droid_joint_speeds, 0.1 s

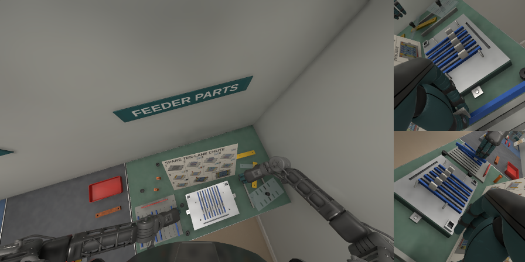R joints -12 54 -28 98 -96 66 75, 251 -297 142, 0 0 -100, -38 93 0, 42, tips 15 19 124, 21 75 125, 4 76 125, -12 76 122. L joints -9 55 -80 114 -14 -28 22, 50 132 101, -3 10 -99, -30 95 10, 0, tips 15 -41 123, 21 -56 125, 4 -56 125, -13 -51 122. Torso joints 733. Base. Head 0 69. Camera 216 0 991, 36 0 -93, 0 -100 0

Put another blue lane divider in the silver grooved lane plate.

[0.00, 0.00, 0.00, 0.00, 0.00, 0.00, 0.00, 0.56, 0.000, 0.000, 0.000, 0.000, 0.000, 0.000, 0.000, 0.000, 0.000, 0.000, 0.000, 0.000, 0.20, -0.27, -0.07, -0.10, 0.25, -0.01, -0.14, 1.00, 0.000, 0.011, 0.000, 0.002, -0.010, 0.000, 0.000, 0.000, 0.000, 0.000, 0.000, 0.000, 0.000, 0.000, 0.000, 0.00, 0.00, 0.00]
